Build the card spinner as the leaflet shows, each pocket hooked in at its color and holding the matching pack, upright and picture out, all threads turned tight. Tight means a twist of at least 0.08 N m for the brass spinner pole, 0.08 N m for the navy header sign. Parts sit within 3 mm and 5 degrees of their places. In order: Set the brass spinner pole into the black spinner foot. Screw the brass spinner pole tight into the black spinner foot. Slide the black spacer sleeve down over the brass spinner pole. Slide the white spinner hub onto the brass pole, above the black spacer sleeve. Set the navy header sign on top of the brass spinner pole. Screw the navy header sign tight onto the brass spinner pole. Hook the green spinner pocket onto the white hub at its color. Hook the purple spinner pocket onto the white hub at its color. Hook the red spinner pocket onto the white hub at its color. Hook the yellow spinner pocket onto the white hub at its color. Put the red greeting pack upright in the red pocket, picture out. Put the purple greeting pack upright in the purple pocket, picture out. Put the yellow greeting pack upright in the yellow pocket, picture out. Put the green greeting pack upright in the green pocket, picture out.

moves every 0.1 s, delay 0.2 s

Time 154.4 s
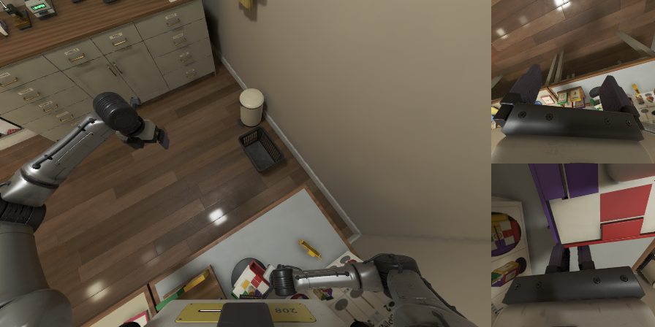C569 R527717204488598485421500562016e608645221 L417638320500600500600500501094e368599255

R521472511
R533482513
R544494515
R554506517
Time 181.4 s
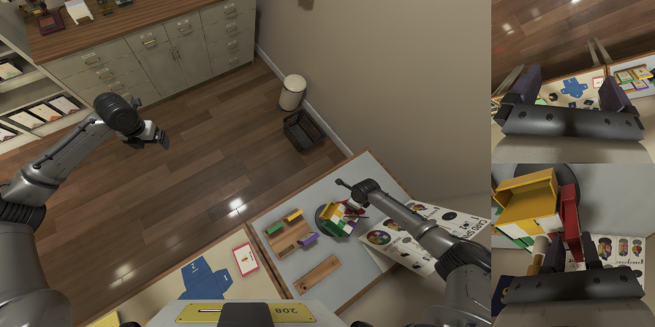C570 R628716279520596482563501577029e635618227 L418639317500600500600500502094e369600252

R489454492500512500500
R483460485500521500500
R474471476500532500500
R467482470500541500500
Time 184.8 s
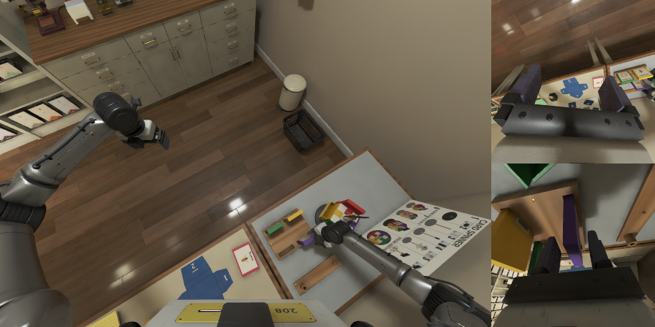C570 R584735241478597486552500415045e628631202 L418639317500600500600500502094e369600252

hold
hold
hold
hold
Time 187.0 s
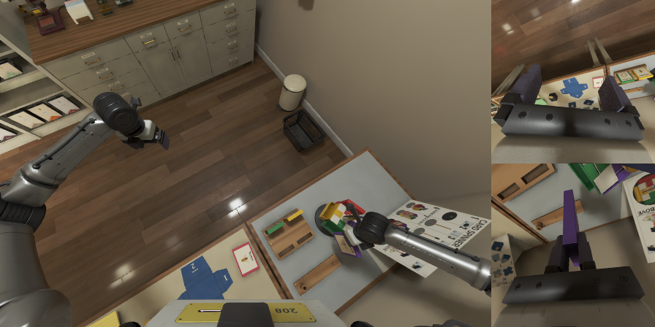C570 R607693241511597477592500539017e649595211 L418639317500600500600500502094e369600252

R530498502500446500500
R529500503500446500500
R528500502500446500500
R528500502500446500500
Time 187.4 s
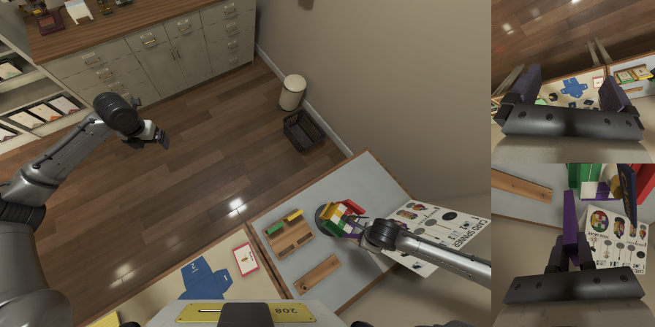C570 R620691242524597490538500592017e651587211 L418639317500600500600500502094e369600252

R528504502500447499500
R526510503500449499500
R519517505500454500500
R512520506499463500500
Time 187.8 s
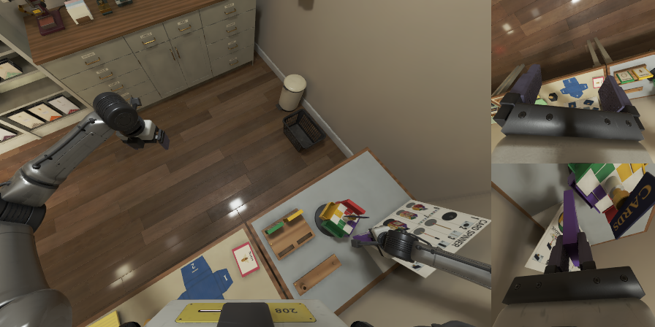C570 R631693243525596510463500593017e653579210 L418639317500600500600500502094e369600252

R502521509500475499500
R495518510500485499500
R492512509500493500500
R493505507
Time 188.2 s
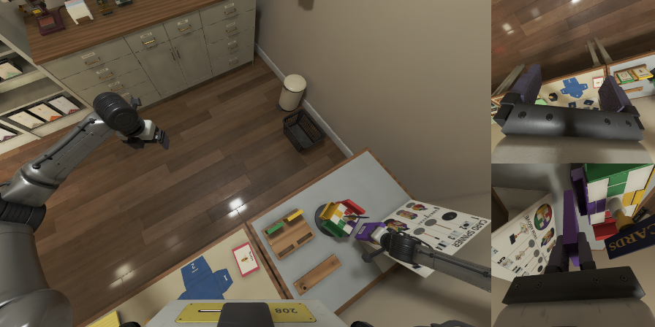C570 R635701246518596520425500566017e652582210 L418639317500600500600500502094e369600252

hold
hold
hold
hold
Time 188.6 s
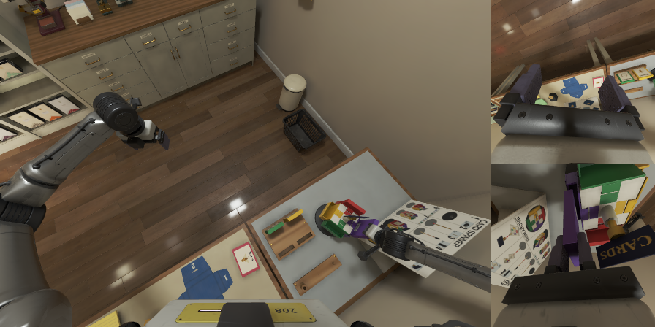C570 R633703248517596520422500563017e651587210 L418639317500600500600500502094e369600252

hold
R498502499503500499500
R496504499505500498500
R493507498506500498500
R493509499506500498500
R495509499
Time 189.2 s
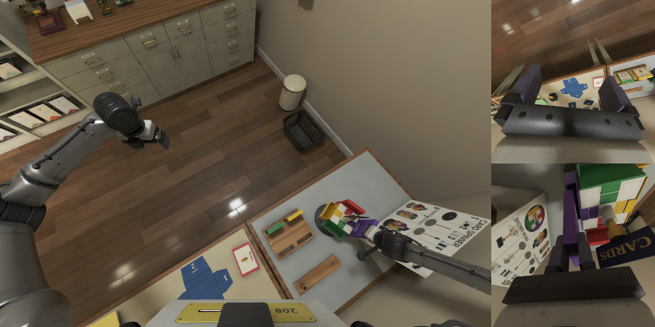C570 R632704248518596524422499563017e651588209 L418639317500600500600500502094e369600252

R497508498
R498505499
R499505499499500502500
R501505501497500503500
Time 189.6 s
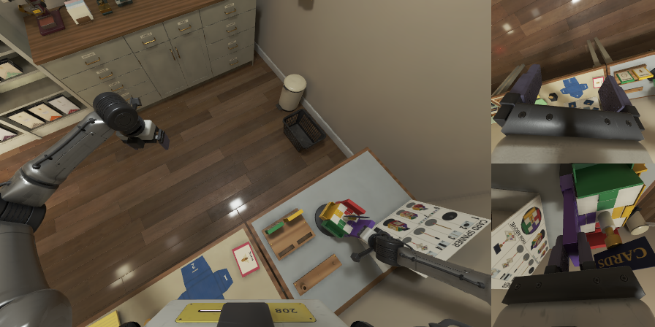C570 R630708247520594529422497563017e650592208 L418639317500600500600500502094e369600252

R503507503496499504500
R503508505496500503500
R503510505496500503500
R502514504497500501500
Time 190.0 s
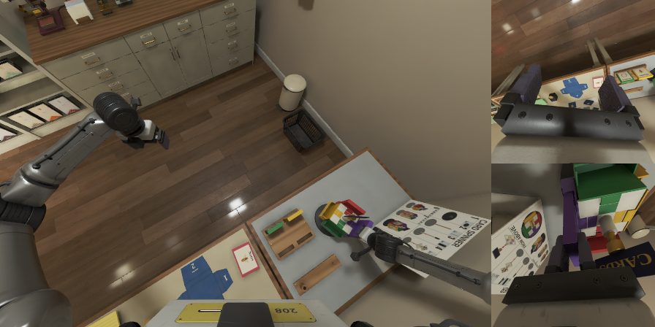C570 R630710247516595525422497563018e649594209 L418639317500600500600500502094e369600252

R502517502498500500500
R501516500
R501512500
hold
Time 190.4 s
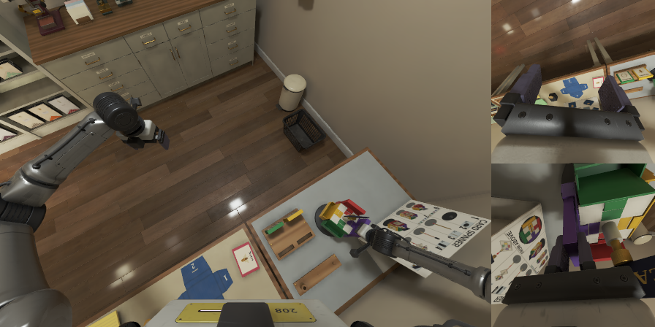C570 R631716249515597521422498563018e648599210 L418639317500600500600500502094e369600252

hold
R500500500
hold
R500501500499500499512
hold
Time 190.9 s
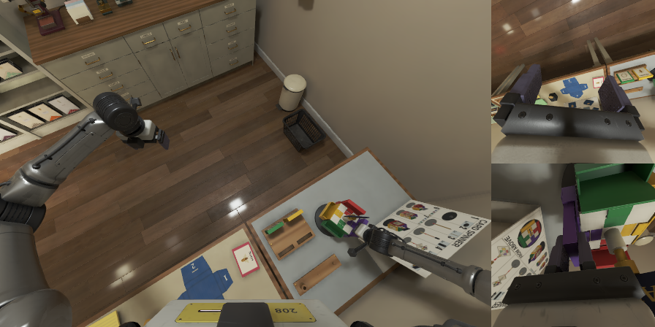C570 R631719249515597521423498563018e647601210 L418639317500600500600500502094e369600252

R500501500500500500500
hold
hold
R500500500
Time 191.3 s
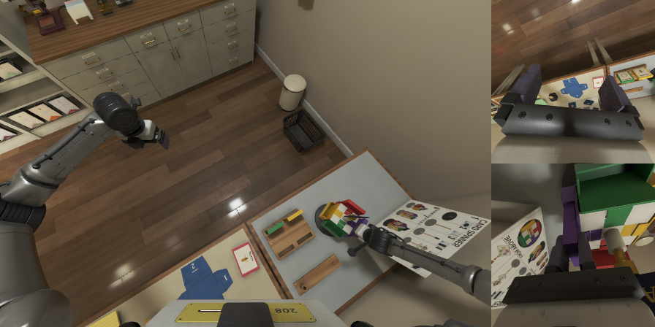C570 R631719249515597520422499563022e647601210 L418639317500600500600500502094e369600252

hold
hold
hold
hold
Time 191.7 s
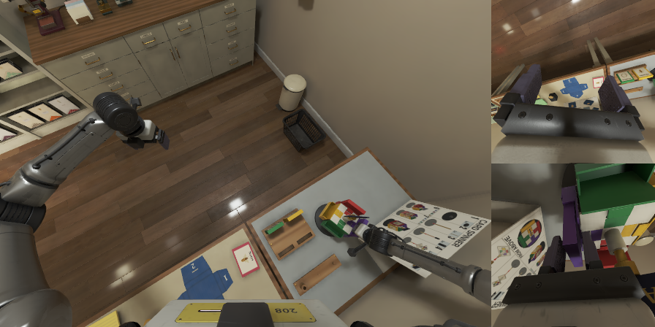C570 R631719249515597520422499563030e647601210 L418639317500600500600500502094e369600252

hold
hold
hold
R500496499
R499492498
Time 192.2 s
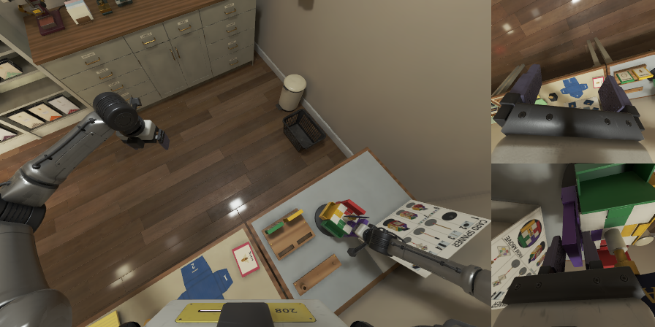C570 R631719249515597520422499563030e647601210 L418639317500600500600500502094e369600252

R498483498
R497475497500500500516
R498463498
R496456499499500500500
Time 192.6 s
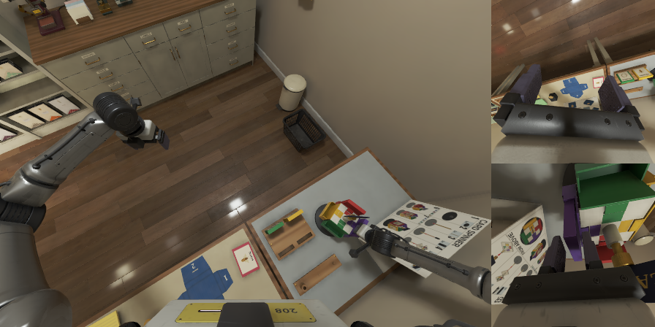C570 R631714248515597520422499563030e648598210 L418639317500600500600500502094e369600252

R489455503498501502500
R480461506496503503500
R468473511494505505500
R457485515493506507500
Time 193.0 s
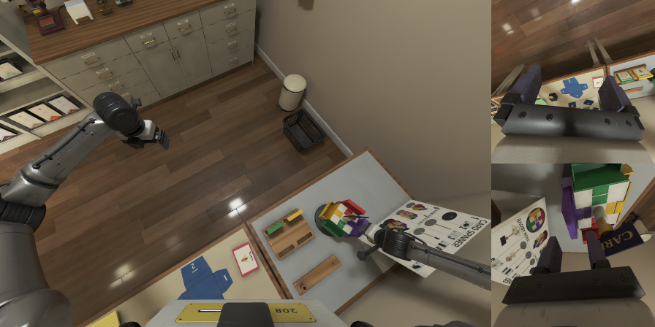C570 R628697248514597518423499564045e652584210 L418639317500600500600500502094e369600252

R449498518492507509500
R447508519491508509500
R448520519491508509500
R451528518492508509500e480551518
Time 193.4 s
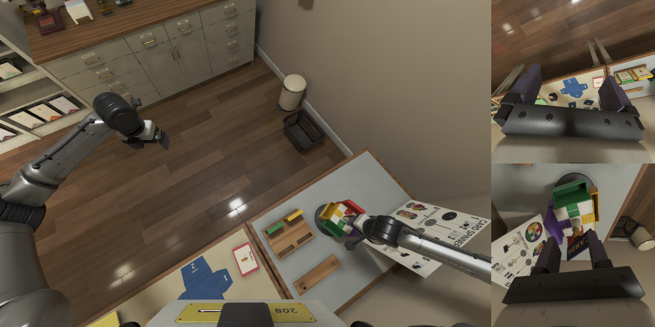C570 R610692254506600507430499571046e651586213 L418639317500600500600500502094e369600252

R454535516493507508500
R455538517494507508500
R455540516494507508500
R456539516494506508500
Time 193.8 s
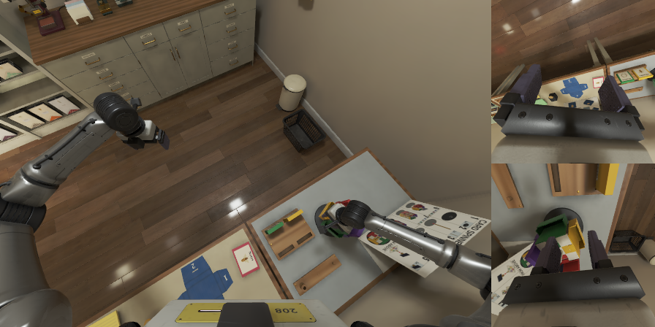C570 R590705261494600495439500579046e643607218 L419639319500600500600500500094e369600255

R461534514495505507500
R468528512496505506500
R478520509498504505500
R486513506499503503500
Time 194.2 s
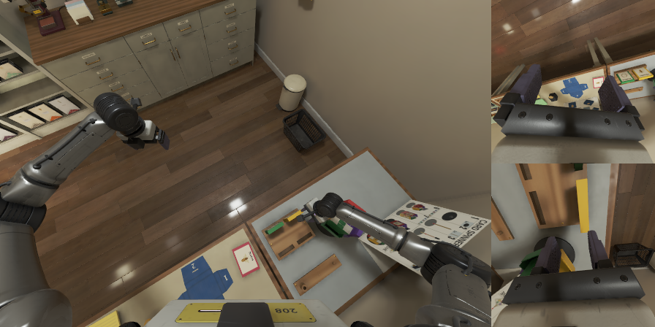C569 R575722271482598488446500584046e632628229 L421641323500600500600500500094e371602259

R494506503
hold
R500500500500500500500
hold
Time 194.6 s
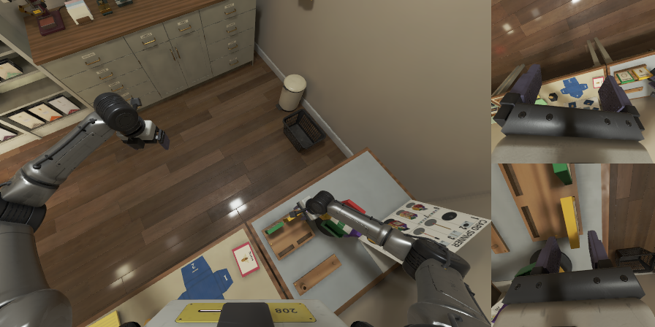C570 R567725269478597487449500586046e623632228 L419639319500600500600500500094e369600255

hold
R501505499
R501511499
R500520498
R499525499
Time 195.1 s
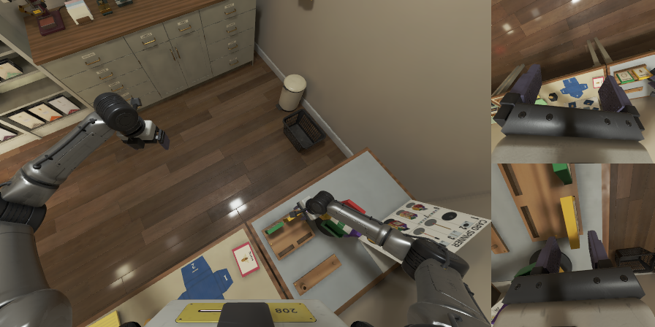C570 R568726269478597487449500586046e623632228 L419639319500600500600500500094e369600255

R499522499
R500514500
R501507500
hold
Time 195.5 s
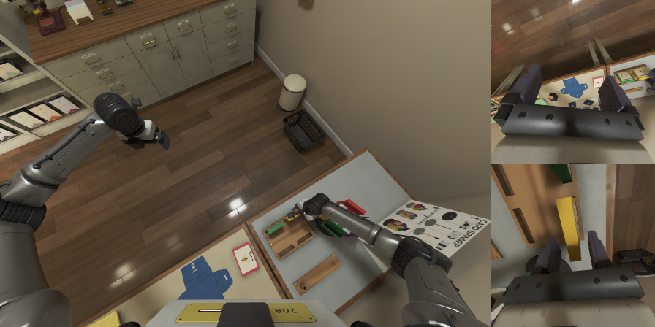C570 R567735269478597486448500585046e618636229 L418639317500600500600500502094e369600252

hold
R500500500500500500469
hold
hold
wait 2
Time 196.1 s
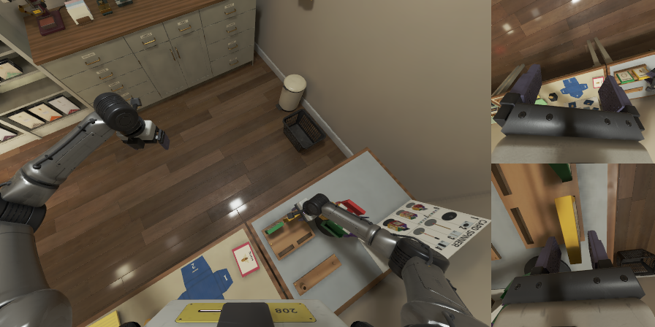C570 R567736269478597487449500586046e617637228 L419639319500600500600500500094e369600255

hold
hold
hold
hold
